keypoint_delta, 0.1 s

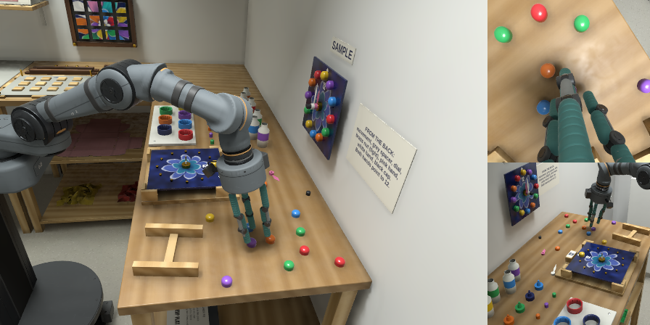R 62 553 593, 25 97 -6, 23 -12 -96, 42. Camera 591, 3 52 85, 100 -6 0

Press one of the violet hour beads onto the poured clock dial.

R500500498500501500499501500
